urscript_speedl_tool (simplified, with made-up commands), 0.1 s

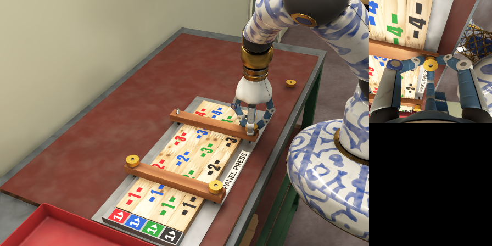R 153 648 889, 0 100 0, 74 0 -68, 27, tips 0 -22 145, 19 11 145, -18 10 145. Base. Camera 722, -2 58 81, 100 3 0

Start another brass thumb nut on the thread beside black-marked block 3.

speedl(in_tool([0.006, -0.001, 0.001, 0.01, 0.02, 0.04]), a=5)
rq_move(233)
set_thumb([0.000, 0.000, 0.000])
set_index([0.000, 0.000, 0.000])
set_middle([0.000, 0.000, 0.000])
set_base([0.000, 0.000, 0.00])
